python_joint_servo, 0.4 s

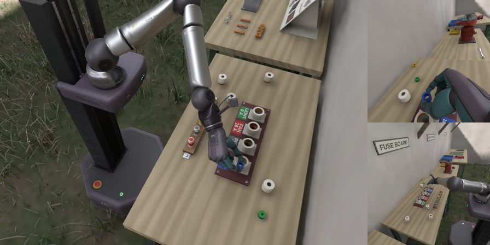R joints -42 66 -69 110 135 15 -10, 629 -157 86, 73 4 -68, 5 -100 1, 10, tips 16 29 124, 15 65 125, 6 43 69, -10 41 61, -22 40 55. Torso joints 655. Base. Camera 618 -614 848, -23 57 -79, 93 37 0
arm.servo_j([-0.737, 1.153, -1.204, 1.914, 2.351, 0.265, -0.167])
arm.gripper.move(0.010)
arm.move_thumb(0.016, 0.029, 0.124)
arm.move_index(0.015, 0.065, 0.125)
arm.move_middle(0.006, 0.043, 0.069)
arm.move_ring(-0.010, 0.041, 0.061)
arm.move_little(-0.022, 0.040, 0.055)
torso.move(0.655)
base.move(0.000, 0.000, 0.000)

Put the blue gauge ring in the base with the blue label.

arm.servo_j([-0.817, 1.196, -1.180, 1.919, 2.387, 0.226, -0.128])
arm.gripper.move(0.000)
arm.move_thumb(0.016, 0.033, 0.123)
arm.move_index(0.016, 0.062, 0.124)
arm.move_little(-0.021, 0.040, 0.055)
